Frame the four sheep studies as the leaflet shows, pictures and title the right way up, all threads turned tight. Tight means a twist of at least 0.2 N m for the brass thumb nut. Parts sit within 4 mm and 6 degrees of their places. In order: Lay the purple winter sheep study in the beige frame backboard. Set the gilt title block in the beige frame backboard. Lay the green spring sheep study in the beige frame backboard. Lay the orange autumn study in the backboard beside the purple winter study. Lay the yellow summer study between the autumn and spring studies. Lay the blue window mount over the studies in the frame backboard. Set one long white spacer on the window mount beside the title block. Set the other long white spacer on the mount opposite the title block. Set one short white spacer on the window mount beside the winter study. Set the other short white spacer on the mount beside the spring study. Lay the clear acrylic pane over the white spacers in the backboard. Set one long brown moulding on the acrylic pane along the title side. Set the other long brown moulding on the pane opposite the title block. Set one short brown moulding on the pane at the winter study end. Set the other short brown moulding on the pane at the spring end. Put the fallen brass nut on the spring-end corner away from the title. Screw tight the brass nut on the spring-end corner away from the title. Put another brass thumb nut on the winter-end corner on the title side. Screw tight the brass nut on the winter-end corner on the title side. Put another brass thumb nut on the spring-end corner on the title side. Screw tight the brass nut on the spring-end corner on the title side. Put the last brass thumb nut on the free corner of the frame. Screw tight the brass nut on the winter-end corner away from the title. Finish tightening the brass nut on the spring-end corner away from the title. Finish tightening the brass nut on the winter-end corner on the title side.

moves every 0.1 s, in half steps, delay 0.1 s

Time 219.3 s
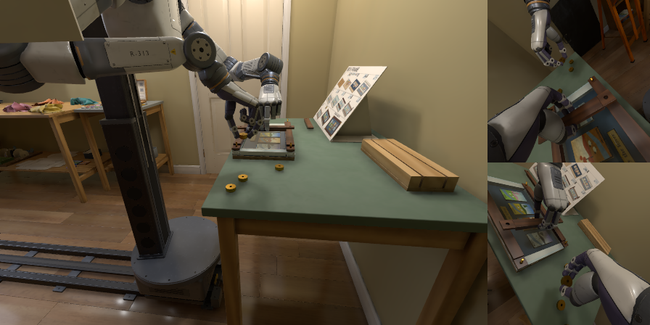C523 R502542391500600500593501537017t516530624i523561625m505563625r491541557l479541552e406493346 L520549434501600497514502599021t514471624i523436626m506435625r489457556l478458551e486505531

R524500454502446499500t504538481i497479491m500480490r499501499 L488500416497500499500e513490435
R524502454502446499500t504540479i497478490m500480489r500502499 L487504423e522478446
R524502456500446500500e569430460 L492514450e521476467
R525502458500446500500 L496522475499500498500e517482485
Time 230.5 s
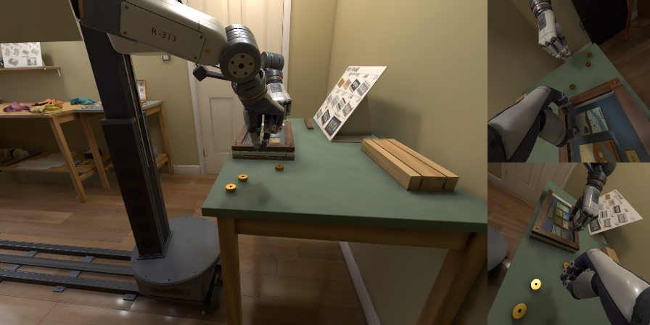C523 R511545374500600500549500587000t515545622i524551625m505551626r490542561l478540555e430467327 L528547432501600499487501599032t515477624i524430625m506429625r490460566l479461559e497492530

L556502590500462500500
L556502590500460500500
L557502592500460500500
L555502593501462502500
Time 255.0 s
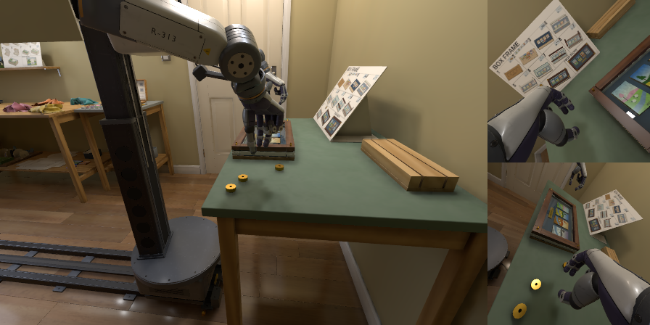C523 R511545374500600500549500587036t515521625i524572626m506573625r490540566l479539559e430467327 L541541521500600498403500524034t515478624i524429626m506429625r490459566l479461560e460484588

L519502537503418501500
L519504537501418502500
L519504537501418502500e530532458
L519502537501420502500
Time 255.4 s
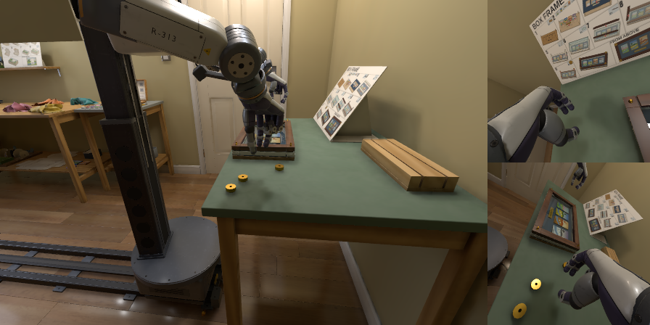C523 R511545374500600500549500587036t515521625i524572626m506573625r490540566l479539559e430467327 L545541529501600498407500464034t515478624i524429626m506429625r490459566l479461560e462492582

L520502539501420502500
L520504539502418504500
L519504537502418504500
L518502536502418504500e547512442
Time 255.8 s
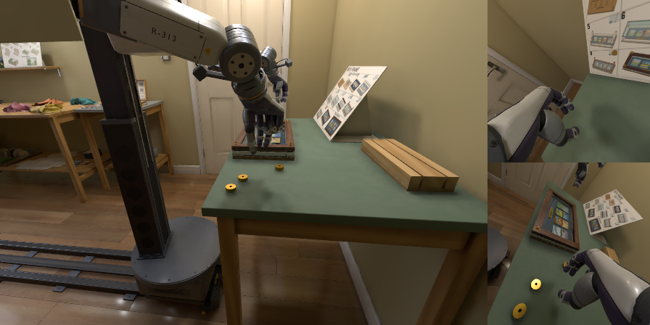C523 R511545374500600500549500587036t515521625i524572626m506573625r490540566l479539559e430467327 L550541537501600499443500418034t515478624i524429626m506429625r490459566l479461560e469498572

L517502536501420502500e548504444
L519502537501420502500e548498444
L517504532501430502500e552476466
L512506523501446502500e549456495
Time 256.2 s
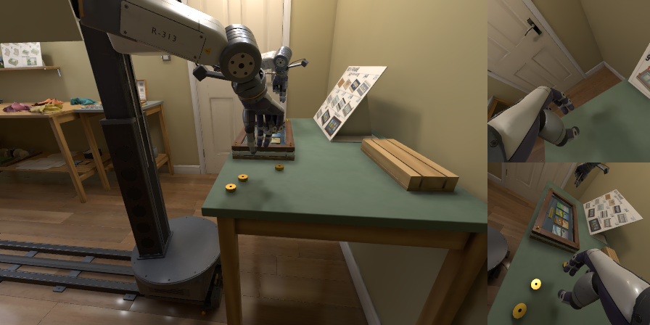C523 R511545374500600500549500587036t515521625i524572626m506573625r490540566l479539559e430467327 L554542545501600499499499400034t515478624i524429626m506429625r490459566l479461560e478500560

L507504519501464502500e535460507
Le516480505
hold
L500498500500500500500
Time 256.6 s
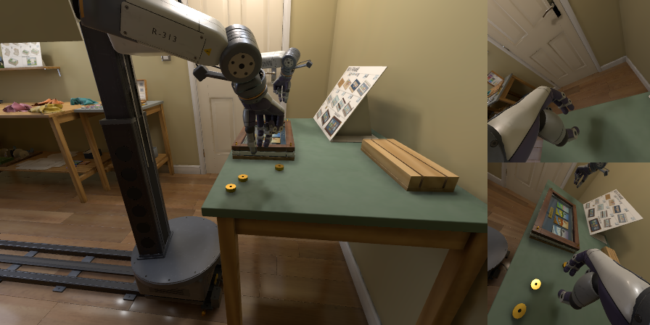C523 R511545374500600500549500587036t515521625i524572626m506573625r490540566l479539559e430467327 L555542548500600500520500402034t515478624i524429626m506429625r490459566l479461560e486493559

L500500500
B498501500
B491502500
B481503500
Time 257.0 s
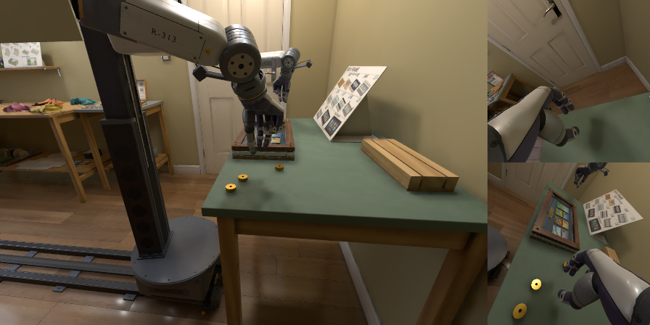C523 R511545374500600500549500587036t515521625i524572626m506573625r490540566l479539559e430467327 L555543549500600500520500402034t515478624i524429626m506429625r490459566l479461560e485493559

B471506500
B462508500
B454509500
B447511500
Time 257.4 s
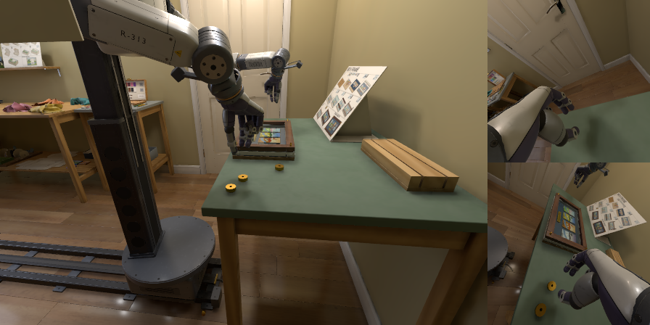C523 R497545376500600500549500587036t515521625i524572626m506573625r490540566l479539559e418467329 L541542550500600500520500402034t515478624i524429626m506429625r490459566l479461560e474493561

B441512500
B437512500
B434513500
B434514500
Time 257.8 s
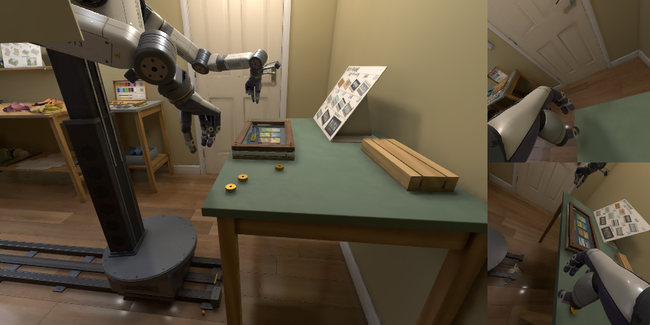C523 R471545379500600500549500587036t515521625i524572626m506573625r490540566l479539559e393467332 L515543554500600500520500402034t515478624i524429626m506429625r490459566l479461560e449493564

B434514500
B436513500
B438512500
B443511500
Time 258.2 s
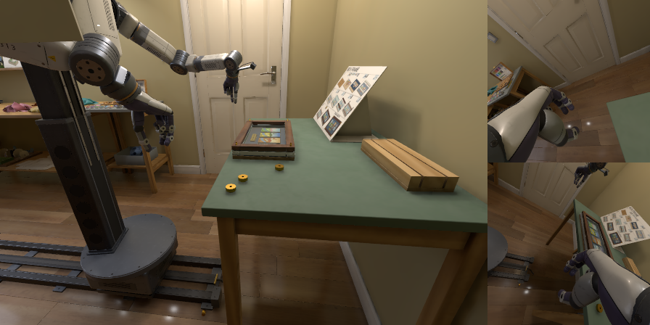C523 R442545384500600500549500587036t515521625i524572626m506573625r490540566l479539559e364467336 L486542558500600500520500402034t515478624i524429626m506429625r490459566l479461560e420493568

B450510500
B457509500
B465507500
B474505500
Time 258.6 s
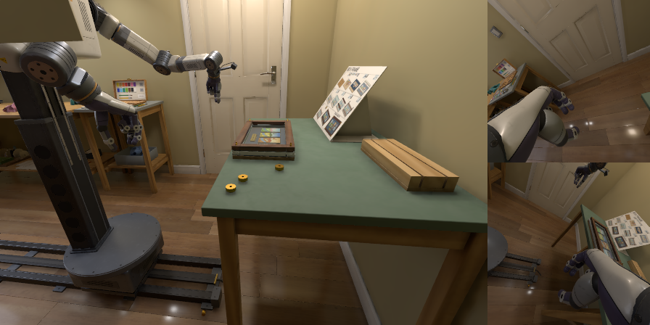C523 R420544386501600500549500587036t515521625i524572626m506573625r490540566l479539559e341467339 L464542561500600500520500402034t515478624i524429626m506429625r490459566l479461560e397493571

B484503500
B493502500
hold
hold
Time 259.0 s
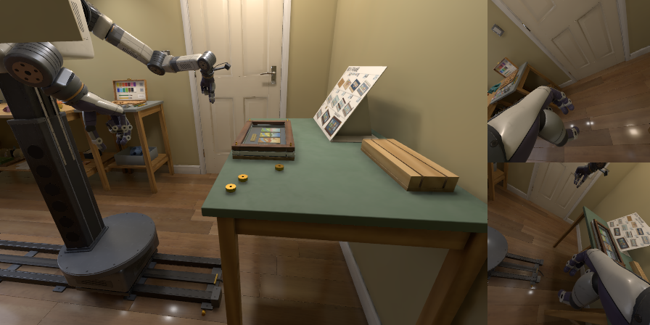C523 R414545387501600500549500587036t515521625i524572626m506573625r490540566l479539559e333467340 L458542561500600500520500402034t515478624i524429626m506429625r490459566l479461560e389493572

hold
hold
hold
hold
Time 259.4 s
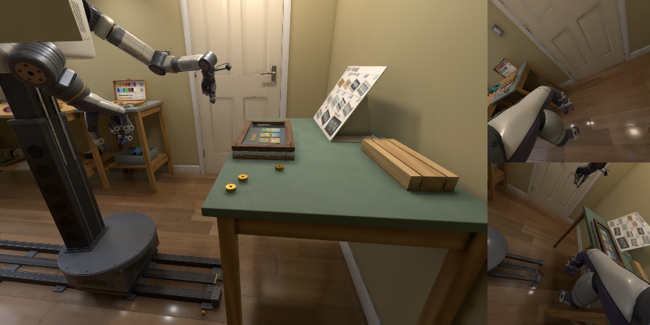C523 R415545387500600500549500587036t515521625i524572626m506573625r490540566l479539559e334467340 L459542561500600500520500402034t515478624i524429626m506429625r490459566l479461560e389493572

hold
hold
hold
hold
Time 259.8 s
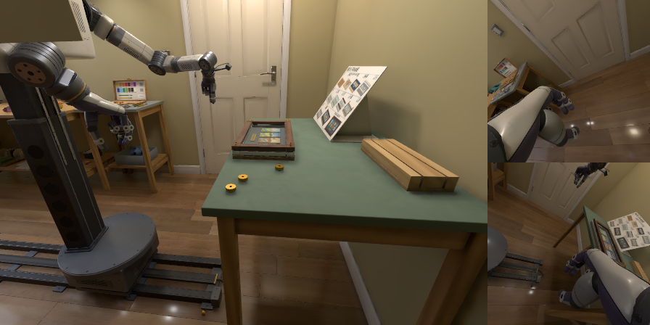C523 R415545387500600500549500587036t515521625i524572626m506573625r490540566l479539559e334467340 L459542561500600500520500402034t515478624i524429626m506429625r490459566l479461560e389493572

R500502500 L500502500
R500508500e500508500 L500508500e500508500
R500516500e500516500 L500516500e500516500
R500522500e500524500 L500524500e500524500
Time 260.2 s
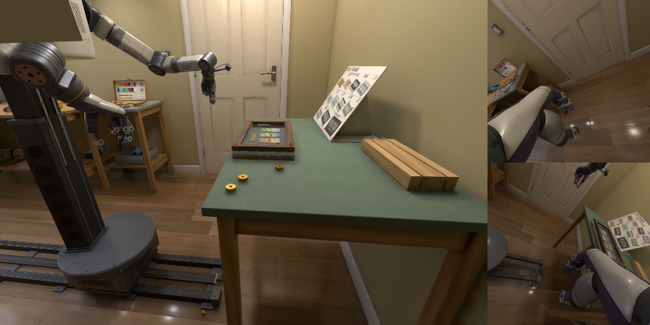C523 R414546387500600500549500587036t515521625i524572626m506573625r490540566l479539559e334468340 L459544561500600500520500402034t515478624i524429626m506429625r490459566l479461560e389493572

R500530500e500530500 L500530500e500530500
R500538500e500538500 L500538500e500538500
R500544500e500544500 L500544500e500542500
R500552500e503548501 L500552500e499546498
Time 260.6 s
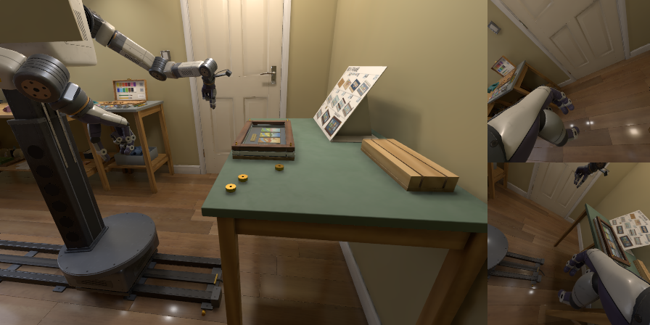C523 R414553387500600500549500587036t515521625i524572626m506573625r490540566l479539559e334474340 L459551561500600500520500402034t515478624i524429626m506429625r490459566l479461560e389500572

R502552499e503546501 L500550500e499546498
R502546499e500544500 L500546500e499544498
R500540500e500540500 L500538500e500540500
R498540501e500540500 L500540500e500540500
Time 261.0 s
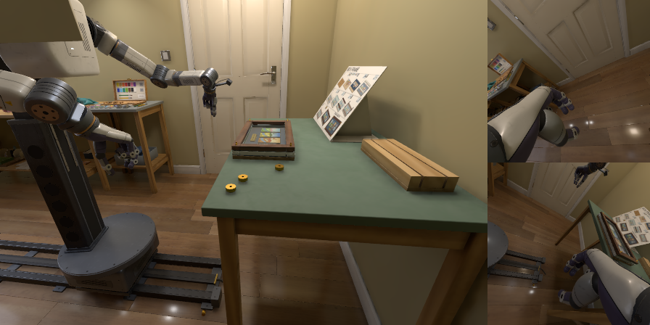C523 R415564387500600500549500587036t515521625i524572626m506573625r490540566l479539559e334484340 L459561561500600500520500402034t515478624i524429626m506429625r490459566l479461560e389510572

R500542500e500542500 L500542500e500542500
R500540500e500540500 L500540500e500540500
R500538500e500538500 L500538500e500538500
R500536500e500538500 L500536500e500538500
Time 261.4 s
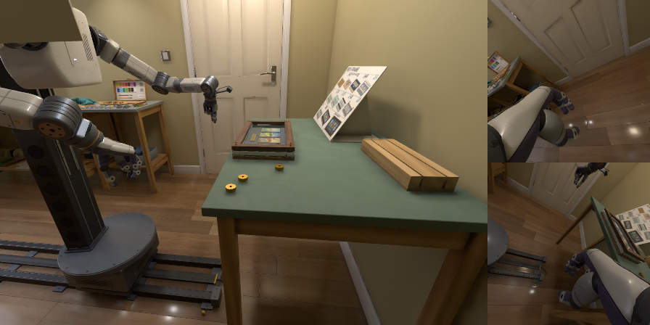C523 R415572387500600500549500587036t515521625i524572626m506573625r490540566l479539559e334493340 L459570561500600500520500402034t515478624i524429626m506429625r490459566l479461560e389518572

R500538500e500540500 L500538500e500540500
R500542500e500542500 L500542500e500542500
R500542500e500542500 L500542500e500542500
R500540500e500540500 L500540500e500540500
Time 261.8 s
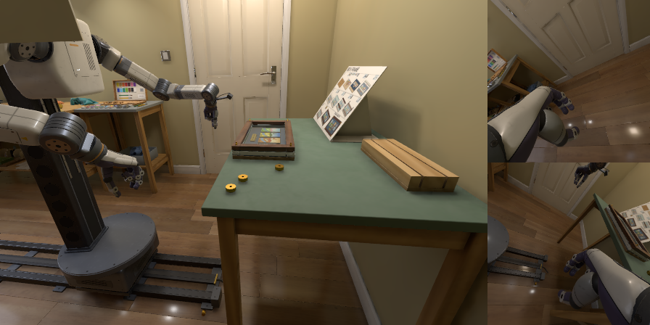C523 R415581387500600500549500587036t515521625i524572626m506573625r490540566l479539559e334502340 L459579561500600500520500402034t515478624i524429626m506429625r490459566l479461560e389527572

R500538500e500538500 L500538500e500538500
R500538500e500538500 L500538500e500538500
R500538500e500538500 L500538500e500538500
R500540500e500540500 L500538500e500540500
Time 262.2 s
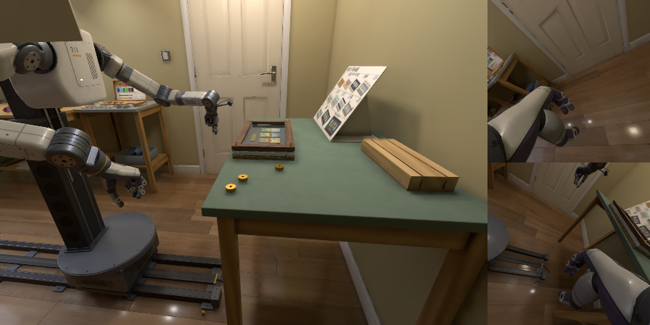C523 R415589387500600500549500587036t515521625i524572626m506573625r490540566l479539559e334510340 L459587561500600500520500402034t515478624i524429626m506429625r490459566l479461560e389535572

R500538500e500538500 L500538500e501540502
R500540500e500540500 L500540500e501540502
R500542500e500542500 L500542500e500542500
R500542500e500542500 L500542500e500542500
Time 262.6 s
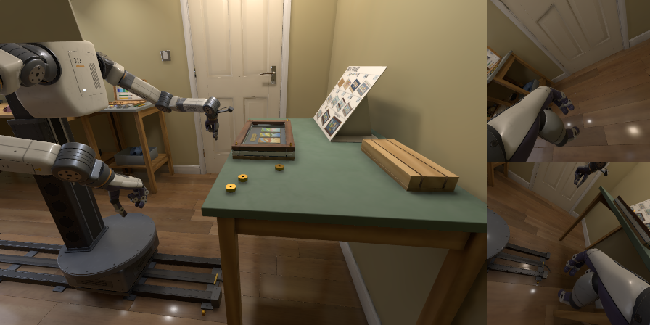C523 R415598387500600500549500587036t515521625i524572626m506573625r490540566l479539559e334519340 L459596561500600500520500402034t515478624i524429626m506429625r490459566l479461560e389544572

R500542500e500542500 L500544500e500542500
R500540500e500540500 L500540500e500540500
R500540500e500540500 L500538500e500540500
R500540500e500540500 L500538500e500540500
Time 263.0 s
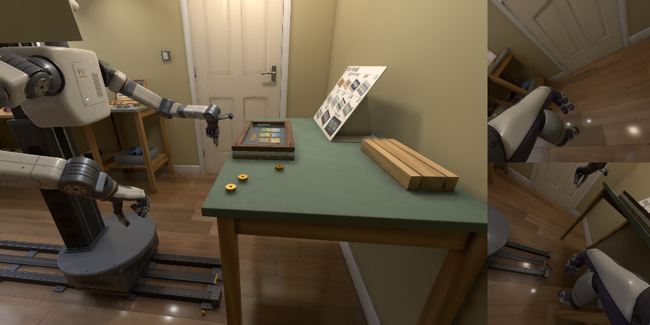C523 R415607387500600500549500587036t515521625i524572626m506573625r490540566l479539559e334528340 L459605561500600500520500402034t515478624i524429626m506429625r490459566l479461560e389553572

R500542500e500542500 L500542500e500542500
R500542500e500542500 L500544500e500542500
R500542500e500542500 L500542500e500542500
R500538500e500540500 L500538500e500542500
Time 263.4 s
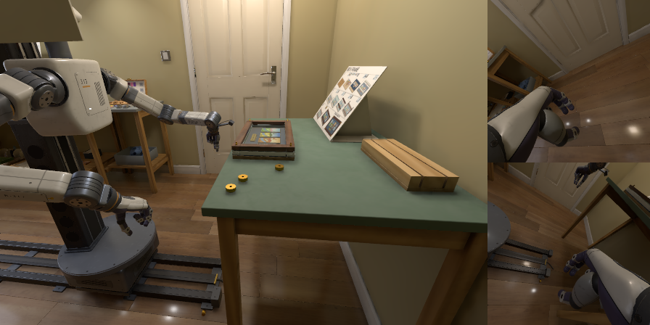C523 R415616387500600500549500587036t515521625i524572626m506573625r490540566l479539559e334537340 L459614561500600500520500402034t515478624i524429626m506429625r490459566l479461560e389562572

R500532500e499536498 L500532500e501538502
R500526500e499532498 L500528500e502534504
R500518500e499522498 L500518500e501522502
R500510500e500512500 L500510500e500512500
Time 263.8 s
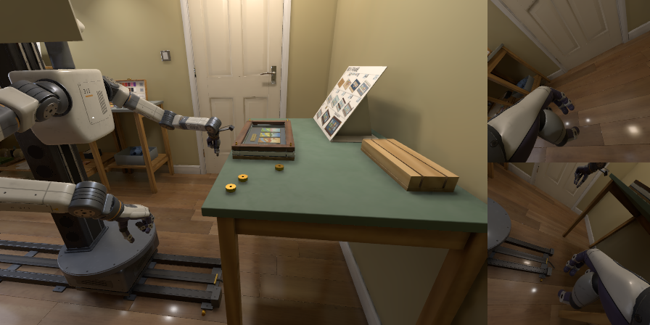C523 R415622387500600500549500587036t515521625i524572626m506573625r490540566l479539559e334544340 L459620561500600500520500402034t515478624i524429626m506429625r490459566l479461560e389570572

hold
hold
hold
R500504500 L500504500
R500508500e500508500 L500508500e500506500
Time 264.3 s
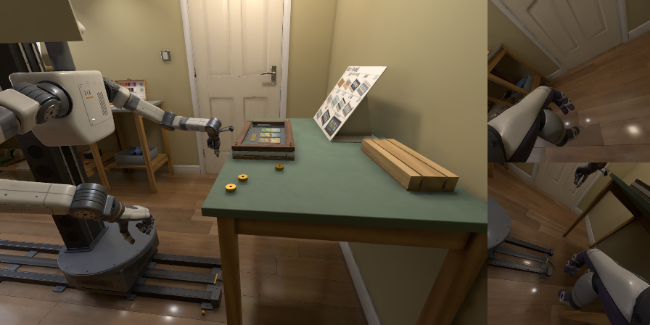C523 R415623387500600500549500587036t515521625i524572626m506573625r490540566l479539559e334546340 L459621561500600500520500402034t515478624i524429626m506429625r490459566l479461560e389571572

R500516500e500516500 L500516500e500516500
R500524500e500524500 L500524500e500524500
R500532500e500532500 L500532500e500532500
R500538500e500538500 L500538500e500538500
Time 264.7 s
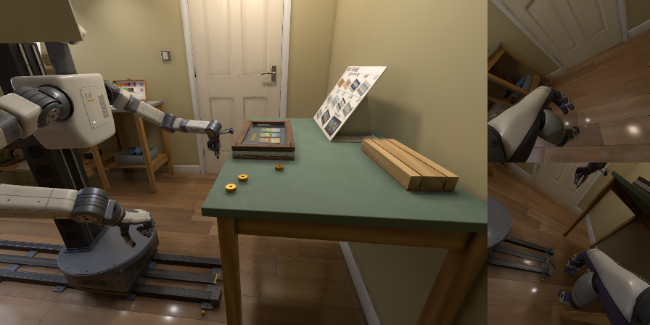C523 R415627387500600500549500587036t515521625i524572626m506573625r490540566l479539559e334549340 L459625561500600500520500402034t515478624i524429626m506429625r490459566l479461560e389574572

R500546500e500544500 L500546500e500544500
R500552500e503548501 L500552500e499546498
R500554500e503548501 L500554500e498546496
R500544500e500542500 L500544500e499542498
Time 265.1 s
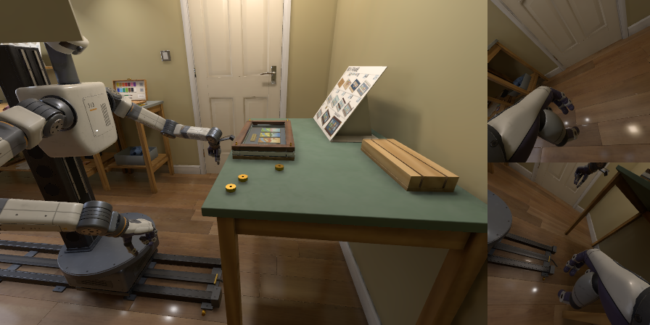C523 R414638387500600500549500587036t515521625i524572626m506573625r490540566l479539559e334558340 L458635561500600500520500402034t515478624i524429626m506429625r490459566l479461560e389583572

R500540500e500540500 L500540500e500540500
R500540500e500540500 L500538500e501540502
R500540500e500542500 L500540500e500540500
R500542500e500542500 L500542500e500540500
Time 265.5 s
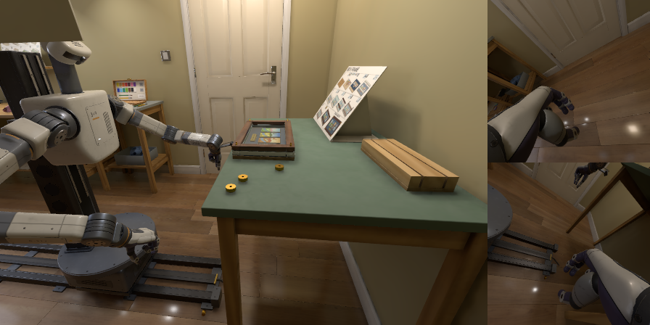C523 R415646387500600500549500587036t515521625i524572626m506573625r490540566l479539559e334567340 L459644561500600500520500402034t515478624i524429626m506429625r490459566l479461560e389592572

R500540500e500540500 L500540500e500542500
R500542500e500542500 L500542500e500544500
R500542500e500542500 L500542500e500542500
R500540500e500540500 L500540500e500540500
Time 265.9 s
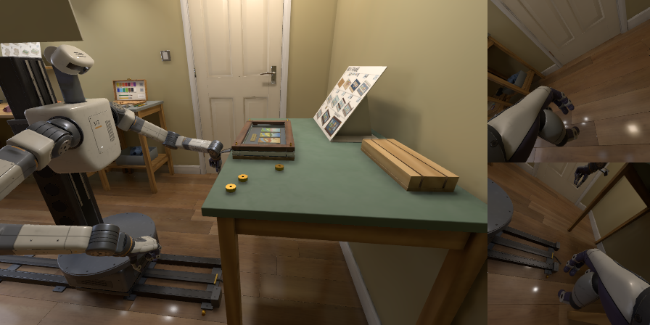C523 R415655387500600500549500587036t515521625i524572626m506573625r490540566l479539559e334576340 L459653561500600500520500402034t515478624i524429626m506429625r490459566l479461560e389601572

R500538500e500540500 L500538500e500540500
R500542500e500542500 L500542500e500542500
R500544500e500542500 L500542500e500542500
R500540500e500540500 L500540500e500540500
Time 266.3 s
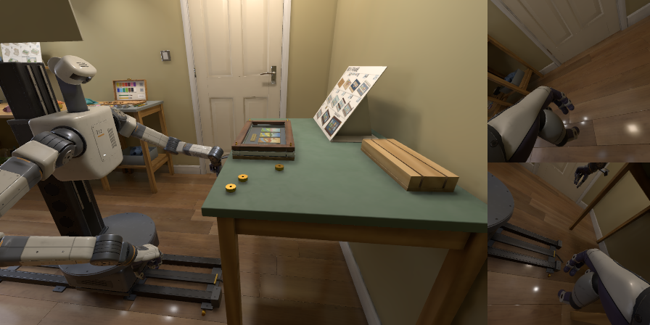C523 R415664387500600500549500587036t515521625i524572626m506573625r490540566l479539559e334585340 L459662561500600500520500402034t515478624i524429626m506429625r490459566l479461560e389610572

R500542500e500542500 L500542500e500540500
R500540500e500542500 L500542500e500540500
R500538500e500540500 L500538500e500540500
R500540500e500540500 L500540500e500540500
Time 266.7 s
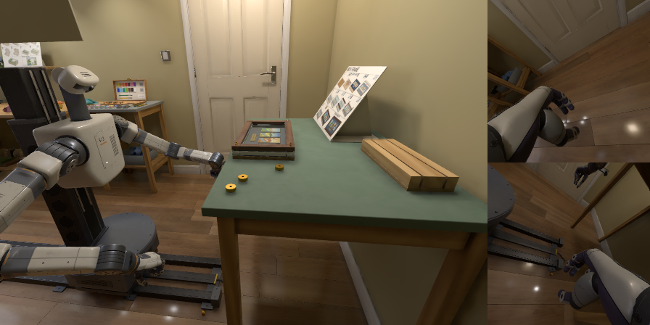C523 R415673387500600500549500587036t515521625i524572626m506573625r490540566l479539559e334594340 L459671561500600500520500402034t515478624i524429626m506429625r490459566l479461560e389619572

R500540500e500538500 L500538500e500540500
R500540500e500540500 L500540500e500540500
R500538500e500540500 L500540500e500540500
R500542500e500540500 L500542500e500540500
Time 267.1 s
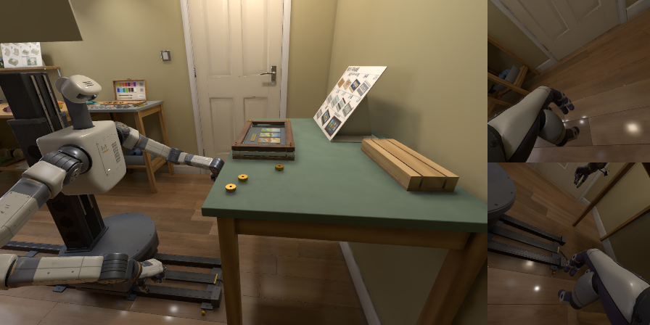C523 R415682387500600500549500587036t515521625i524572626m506573625r490540566l479539559e334602340 L459679561500600500520500402034t515478624i524429626m506429625r490459566l479461560e389628572

R500540500e500540500 L500540500e500540500
R500538500e500538500 L500538500e500540500
R500540500e500540500 L500538500e500540500
R500542500e500540500 L500540500e500540500
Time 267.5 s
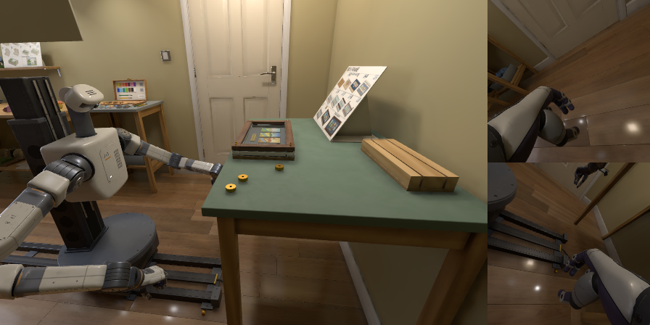C523 R415690387500600500549500587036t515521625i524572626m506573625r490540566l479539559e334611340 L459688561500600500520500402034t515478624i524429626m506429625r490459566l479461560e389636572

R500540500e500540500 L500540500e500540500
R500536500e499538498 L500536500e501538502
R500530500e499536498 L500530500e502538504
R500522500e499526498 L500522500e502528504
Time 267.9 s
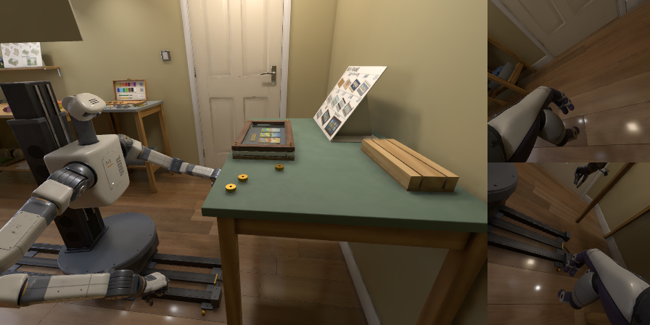C523 R415698387500600500549500587036t515521625i524572626m506573625r490540566l479539559e334619340 L459696561500600500520500402034t515478624i524429626m506429625r490459566l479461560e389645572

R500510500e500514500 L500512500e500516500
R500504500
hold
hold
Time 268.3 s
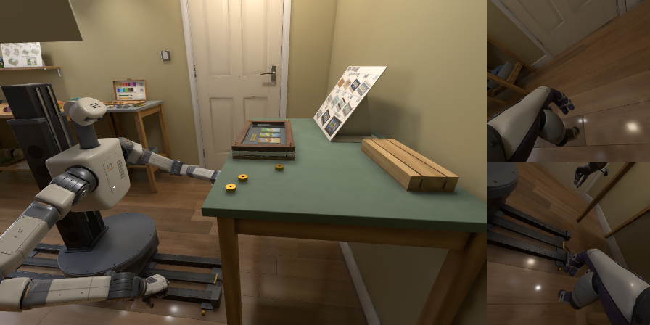C523 R415700387500600500549500587036t515521625i524572626m506573625r490540566l479539559e334623340 L459698561500600500520500402034t515478624i524429626m506429625r490459566l479461560e389649572

hold
R514516511500516500500
R530534523500532500500
R541546531500544500500
R547554539500554500500e508582532
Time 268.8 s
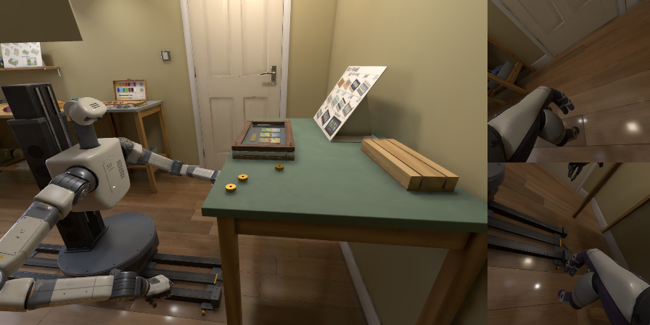C523 R418704389500600500558500581036t515521625i524572626m506573625r490540566l479539559e336625341 L458698561500600500520500402034t515478624i524429626m506429625r490459566l479461560e389649572

R552558543500558500500e496618554
R554558544501558497500
R553558542499558498500
R553560542499560498500
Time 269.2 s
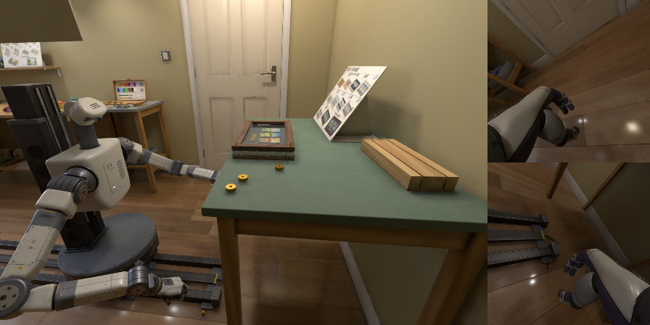C523 R428716398500600500585500552036t515521625i524572626m506573625r490540566l479539559e337647351 L458698561500600500520500402034t515478624i524429626m506429625r490459566l479461560e389649572

R552560540499560498500
R552562540499558498500
R546564537498552501500
R538568534498546501500
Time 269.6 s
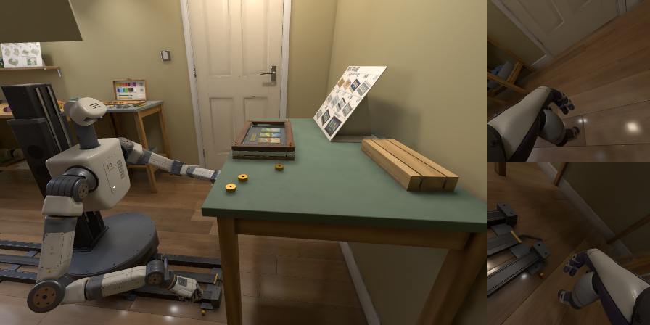C523 R440728406500600501599500512036t515521625i524572626m506573625r490540566l479539559e338671375 L459698561500600500520500402034t515478624i524429626m506429625r490459566l479461560e389649572

R527568531498538501500
R519564524497528499500
R511558517497520499500
R506548512500514500500
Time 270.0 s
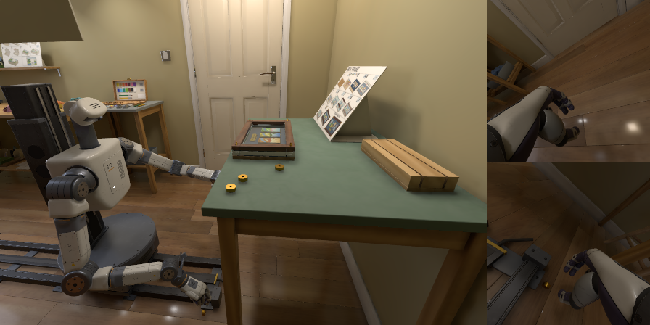C523 R447742413500600500599500484036t515521625i524572626m506573625r490540566l479539559e343681397 L459698561500600500520500402034t515478624i524429626m506429625r490459566l479461560e389649572

R504530507500508500500
R502512504
hold
hold
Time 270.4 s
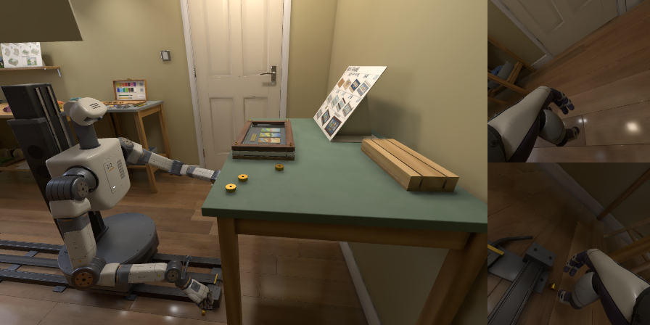C523 R448749415500600500597500477036t515521625i524572626m506573625r490540566l479539559e345682403 L459698561500600500520500402034t515478624i524429626m506429625r490459566l479461560e389649572

hold
R502518499
R503536496
R504546495
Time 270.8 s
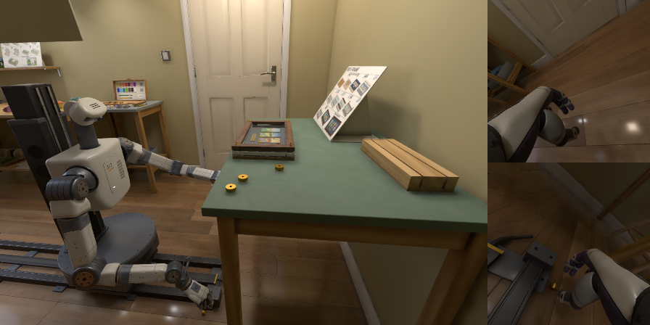C523 R448751415500600500597500478036t515521625i524572626m506573625r490540566l479539559e345682404 L458698561500600500520500402034t515478624i524429626m506429625r490459566l479461560e389649572

R505546497
R504540500e521496501
R502534499e520494490
R503528496e517496494
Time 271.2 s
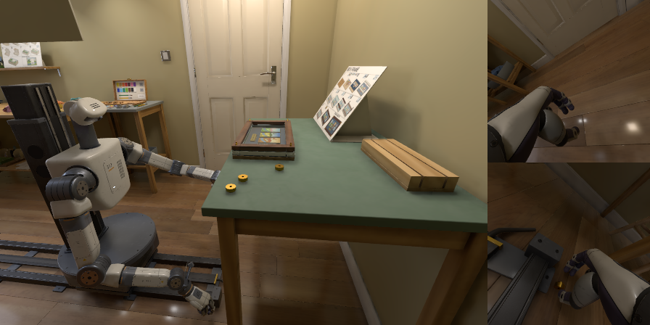C523 R449760414500600500597500478036t515521625i524572626m506573625r490540566l479539559e349682405 L459698561500600500520500402034t515478624i524429626m506429625r490459566l479461560e389649572

R502524499e513500503
R504512500e511500503
R509504500
R512498498
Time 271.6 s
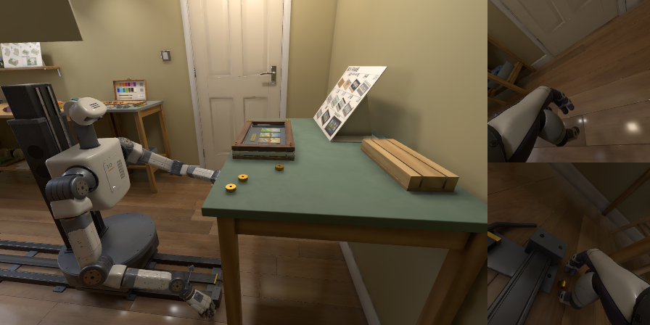C523 R450764414500600500597500478036t515521625i524572626m506573625r490540566l479539559e352682404 L458698561500600500520500402034t515478624i524429626m506429625r490459566l479461560e389649572

R512496498
R512492498
R511492499
R511494499
